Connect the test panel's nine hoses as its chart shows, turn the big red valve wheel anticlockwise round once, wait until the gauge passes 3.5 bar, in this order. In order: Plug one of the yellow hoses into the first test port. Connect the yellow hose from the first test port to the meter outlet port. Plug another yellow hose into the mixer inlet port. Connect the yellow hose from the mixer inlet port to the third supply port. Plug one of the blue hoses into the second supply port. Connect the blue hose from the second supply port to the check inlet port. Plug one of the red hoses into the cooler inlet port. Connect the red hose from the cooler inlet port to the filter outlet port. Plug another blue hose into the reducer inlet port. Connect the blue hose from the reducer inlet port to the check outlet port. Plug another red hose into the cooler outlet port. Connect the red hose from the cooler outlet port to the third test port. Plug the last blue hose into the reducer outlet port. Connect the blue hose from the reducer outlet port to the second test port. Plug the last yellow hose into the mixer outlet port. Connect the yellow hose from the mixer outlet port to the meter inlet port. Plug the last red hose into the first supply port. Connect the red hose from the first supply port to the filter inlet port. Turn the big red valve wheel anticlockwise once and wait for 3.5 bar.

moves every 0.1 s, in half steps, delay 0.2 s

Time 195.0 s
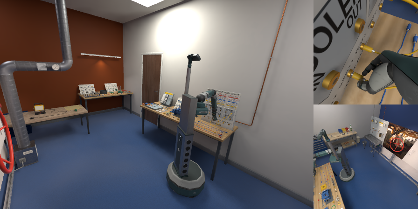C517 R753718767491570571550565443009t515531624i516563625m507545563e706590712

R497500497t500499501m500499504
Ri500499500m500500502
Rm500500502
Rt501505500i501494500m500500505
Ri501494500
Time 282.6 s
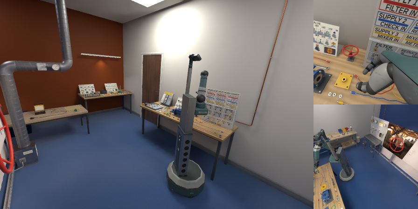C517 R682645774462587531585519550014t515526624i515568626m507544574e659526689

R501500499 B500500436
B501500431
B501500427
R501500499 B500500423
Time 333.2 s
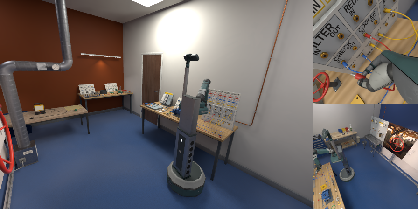C517 R713678776488548587574562476002t516535624i516560625m507545562e682554717

R572460500506538523500
R562480510502526516500
R553500520500514508500
R537508522
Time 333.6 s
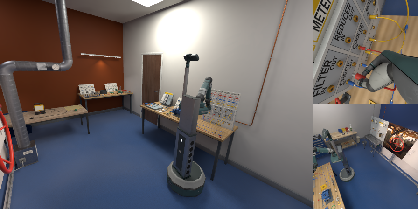C517 R729669776506543590552575460002t516535624i516560625m507545562e684547709

R521508515500502500500t502515494i503484494
R510504504t501513495i502486495
Rt501507498i501492498
Ri501493498
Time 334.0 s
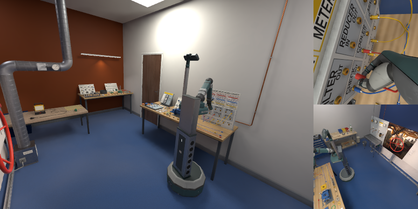C517 R736671780508544589548577458002t516535624i516560625m507545562e687550710

R500500500t501507498
hold
R500500500
hold
hold
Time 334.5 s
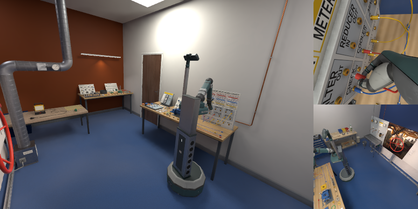C517 R736670780509544589549577458003t516535624i515561625m507545562e687551710

R501500501t500506499i501493498
R504500504499498499500t500505499i501494498
R509500506t500504499m500500501
R509500506496496499500i501495499m500500502
R507498507
R509498508t501504499i501496499m500500502
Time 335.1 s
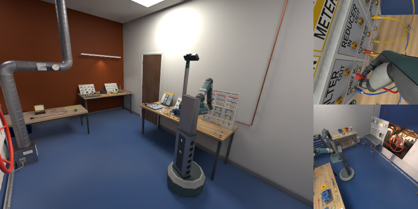C517 R737670781508544589549576458003t516534624i516561625m507545563e687551710

R510500507m500500502
R509500506t500503499
R509500506i500496499m500500502
R507500507
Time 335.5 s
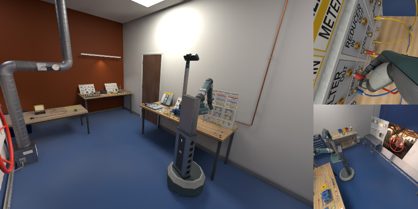C517 R739671783507546589550575457004t516534624i516561625m507544565e688552711

R506498506t501504499
hold
Rt500503499i500497499
Rt499497501i499502501m500499503
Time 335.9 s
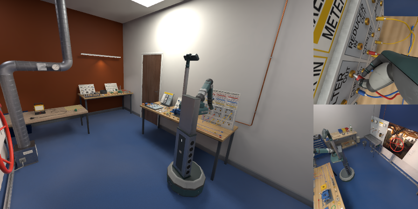C517 R740670784507546589550575457000t516536623i516558625m507544567e688553711

Rt499500501i500498501m499499508
hold
Rt500503501i501495500
Rt500504500i501495500
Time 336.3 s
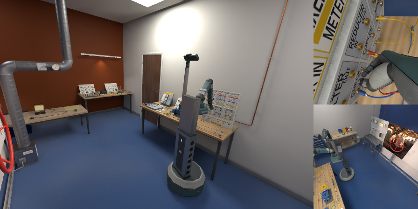C517 R740670784507546589550575457000t515536624i516558625m507543570e688553711

Rt500504500i501495500
Rt500501500i500498500
Rt500506499i501494498m500500499
Rt501510497i502489496m501500497
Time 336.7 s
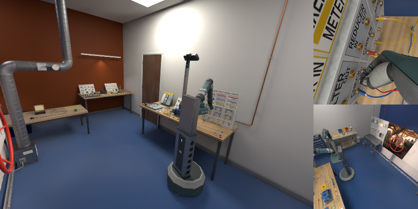C517 R740670784507546589550575457000t515540624i517553626m506543575e688553711

Rt500508498i501493498
Rt500504499i499501500m500500497
hold
Rt500504499m500500501
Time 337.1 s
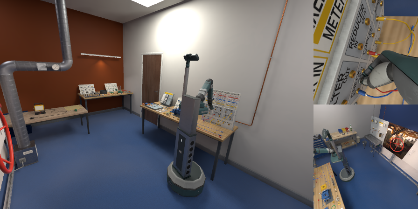C517 R740670784507546589550575457000t515539625i518549625m507543572e688553711

Rt500503499i500501500m500500502
hold
Ri500502500m500500502
hold
hold
hold
hold
hold
hold
hold
hold
hold
hold
hold
hold
hold
hold
Rt500503499
hold
hold
Ri500502500
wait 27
Ri500502500
hold
hold
Rt500502499
hold
Rt500503499
Rt500504499
Ri500501500m500500499
hold
Rt500503499i500502500
hold
hold
hold
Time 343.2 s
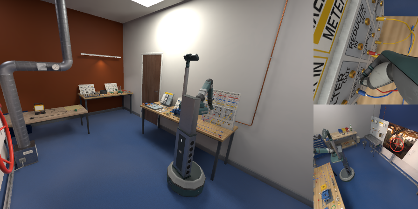C517 R740670784507546589550575457000t514539625i518550625m506543573e688553711

hold
hold
hold
hold
Ri500502500
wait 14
R490498493496502507500t500502499i500503500
R479498485490506513500t500497499i499507501
R466496478488508519500t500491500i499515502m500500501
R457500475483510523500t500489500i498517501
R450520480476512527500t500492500i498513500
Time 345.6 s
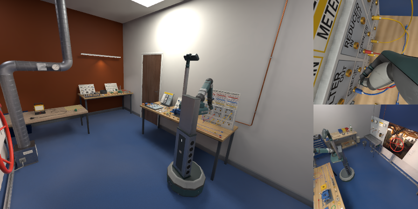C517 R737670782506550586544576453000t514537624i518551626m506543573e687551711

R446542490474512530500i499506498
R452566506474510527500
R459580519475508523500t500501500
R468588522480506517500
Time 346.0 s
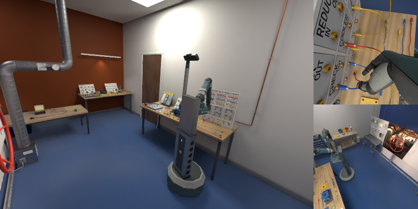C517 R726677778502565576524574437011t514528624i516565626m506543574e684550712

R476584519486504512500
R486572514492502506500
R495560511
R499544507
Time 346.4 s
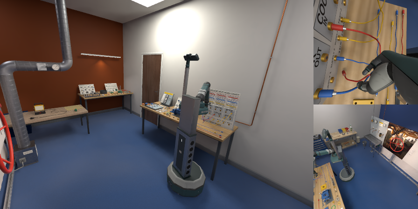C517 R719698782497575566513566426010t514529624i516565626m506543574e686569723

R500528503t501501500
R501514501
hold
hold
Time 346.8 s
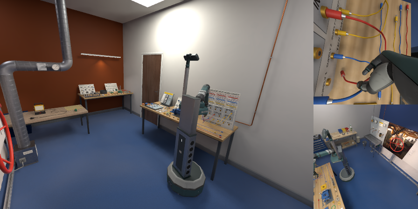C517 R719704783497575566513566426010t515530624i516566626m506543574e687574725

hold
R497506506496494501500t500501500i500499500
R495514514494490503500t500505499i500495499m500500498
R493522521493488504500t500501500i499500500m499500500
R493524524493486504500t500504499i500496499m500500499
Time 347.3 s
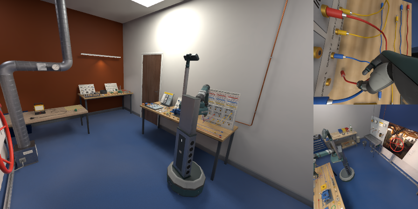C517 R719705784495576565514565425009t515530624i516565626m506543574e687576726

R493524521494490503500t500499500i499500500m500500501
R495520517496494501500t500503499i500495499m500500499
R497516511t500506499i501493498m500500497
R500510508i501492498
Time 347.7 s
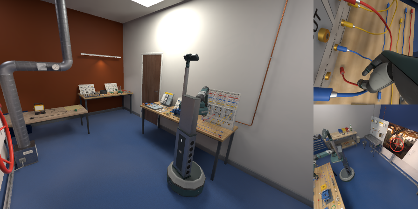C517 R717710788488579560518562423004t515533623i516562625m506543573e686584729

R500506503t500497501i500502501m500500502
Rt500493502i499506502m500500502
Rt500492502m500500502
Rt499495501m500500501
